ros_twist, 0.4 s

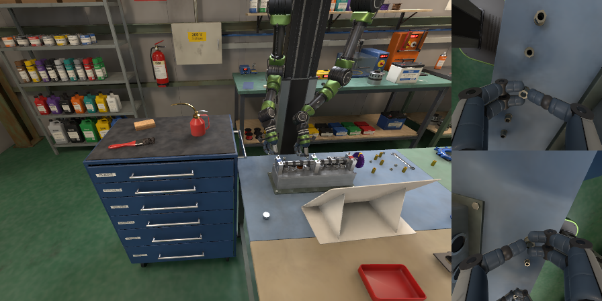R 325 -265 66, 0 0 -100, -94 -35 0, 1, tips 0 -9 128, 12 10 131, -12 7 129. L 309 -67 28, 0 0 -100, 98 21 0, 2, tips 0 9 128, 12 -12 131, -12 -9 130. Base. Camera 1364 -581 802, -83 4 -56, 6 100 -2

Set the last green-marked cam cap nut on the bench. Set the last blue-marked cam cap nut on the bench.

right_twist: {linear: {x: -0.044, y: -0.001, z: -0.113}, angular: {x: 0.01, y: 0.02, z: -0.31}}
right_gripper: {position: 0.000}
right_thumb: {thumb_x: 0.000, thumb_y: 0.000, thumb_z: 0.000}
right_index: {index_x: 0.000, index_y: 0.000, index_z: 0.000}
right_middle: {middle_x: 0.000, middle_y: 0.000, middle_z: 0.000}
left_twist: {linear: {x: -0.008, y: 0.001, z: -0.042}, angular: {x: 0.02, y: 0.00, z: -0.04}}
left_gripper: {position: 0.000}
left_thumb: {thumb_x: 0.000, thumb_y: 0.004, thumb_z: 0.003}
left_index: {index_x: 0.000, index_y: 0.000, index_z: 0.000}
left_middle: {middle_x: 0.000, middle_y: -0.002, middle_z: 0.001}
cmd_vel: {linear: {x: 0.000, y: 0.000}, angular: {z: 0.000}}
